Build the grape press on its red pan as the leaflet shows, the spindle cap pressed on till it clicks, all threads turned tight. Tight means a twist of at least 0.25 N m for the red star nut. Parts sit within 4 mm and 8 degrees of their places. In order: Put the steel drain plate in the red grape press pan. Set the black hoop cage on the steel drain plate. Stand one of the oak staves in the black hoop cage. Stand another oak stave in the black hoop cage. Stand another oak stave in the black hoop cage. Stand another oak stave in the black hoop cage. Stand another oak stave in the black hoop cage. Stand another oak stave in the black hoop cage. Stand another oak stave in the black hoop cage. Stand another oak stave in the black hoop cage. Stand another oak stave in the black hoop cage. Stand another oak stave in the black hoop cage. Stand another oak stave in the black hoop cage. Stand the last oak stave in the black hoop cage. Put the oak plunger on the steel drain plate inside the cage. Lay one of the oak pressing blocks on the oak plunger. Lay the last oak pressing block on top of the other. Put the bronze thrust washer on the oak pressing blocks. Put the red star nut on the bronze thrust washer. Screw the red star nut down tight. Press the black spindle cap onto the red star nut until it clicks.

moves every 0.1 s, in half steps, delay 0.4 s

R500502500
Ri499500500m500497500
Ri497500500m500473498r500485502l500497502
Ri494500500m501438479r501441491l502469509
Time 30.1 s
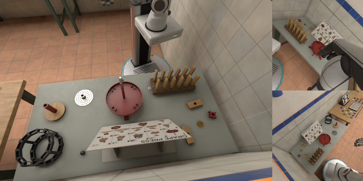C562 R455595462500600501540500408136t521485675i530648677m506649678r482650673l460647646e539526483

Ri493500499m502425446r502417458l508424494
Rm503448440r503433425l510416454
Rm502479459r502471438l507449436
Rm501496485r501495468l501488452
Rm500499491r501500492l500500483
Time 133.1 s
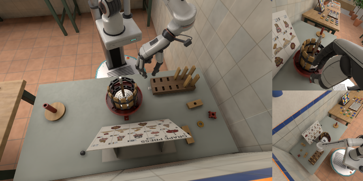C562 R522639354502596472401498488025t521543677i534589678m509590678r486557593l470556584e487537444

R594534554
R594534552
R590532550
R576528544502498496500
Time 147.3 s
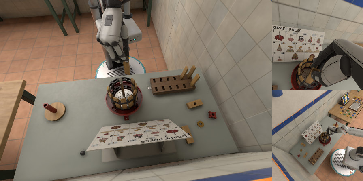C562 R486612355524597490462500408006t521552676i533578679m509579678r486560580l469560573e451529491

R502504500
R502506500
hold
hold
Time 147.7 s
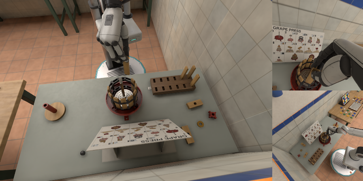C562 R486611355524597490461500408006t521552676i533578679m509579678r486560580l469560573e451529491

hold
R500524504498508500500
R500546508496514498500
R500556506496512498500
R500550502
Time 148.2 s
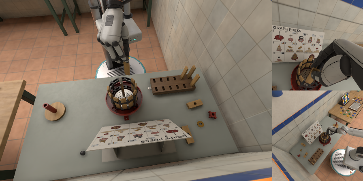C562 R487612355524597490461500408006t521552676i533578679m509579678r486560580l469560573e451529490

R500548500
R500550500t504527490r499501499
R500566502
R498584502
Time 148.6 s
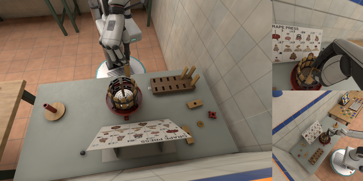C562 R487621356524596486455498411006t521552676i533578679m509579678r486560580l469560573e450528489

R498590500
R498582500
R500570502
R500554502
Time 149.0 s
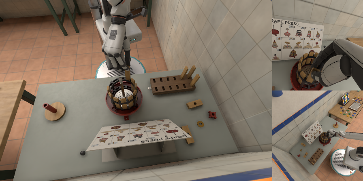C562 R487633356524596486455498411006t521552676i533578679m509579678r485561579l469560572e453527482

R500530502
hold
hold
R500502500t503521493i498490496m499490496
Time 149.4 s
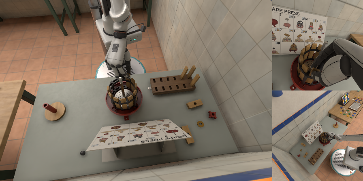C562 R487650356524596486455498411006t521552676i533578679m509580678r485561579l469560572e456526472

R500504500t501507498i499497499m500497499
Rt500499500i500501500m500501500
Rt500499500i500501500m500501500
Rt500498500i500502500m500502500
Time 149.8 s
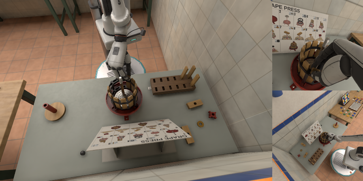C562 R487652356524596486455498411006t521552676i533578679m509580678r485561579l469560572e456526471

Rt500498500i500502500m500502500
Rt500495500i500507500m500505500r500499502l500499502
R500482500t500493500i500510500m500507500r501496504l500500504
R500456500t501496500r500498508l500498505
R502446510500498500500i500503500r500499505l502497508
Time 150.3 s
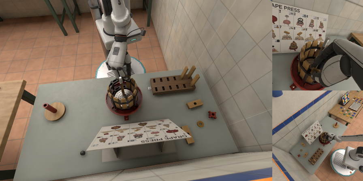C562 R487652356524596486455498411011t521549677i533580679m509582678r485561579l469560572e456526471

R507452522502496500500i500500499r500500504
R520472541502492500500r500500503l501498504
R534492554500486500500r500500503l500500503
R556508543500482500500r500500503l500500502
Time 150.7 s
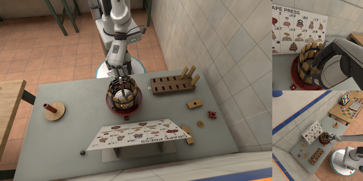C562 R487646356524596485455498411025t521543677i533590679m510589678r486558586l468558577e454527478

R577514518502480500500r500500503
R578516496502482500500r500500503
R565512485502488498500
R541508486500492498500
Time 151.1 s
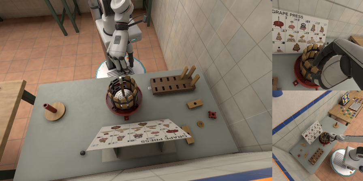C562 R492640365524596487461497408025t521543677i533589678m510590678r486558590l469556584e450528486

R516506493500496498500
hold
R500502500
hold
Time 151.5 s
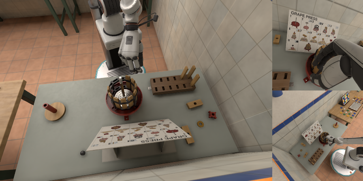C562 R507642364525596491472498404025t521543677i533589678m510590678r486557593l469556584e453527478

hold
hold
R498500500
hold
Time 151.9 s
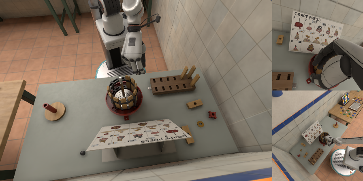C562 R508643364526596491472498404025t521543677i533589678m510590678r486557593l469556584e453527477

hold
hold
B502502500
B509511500
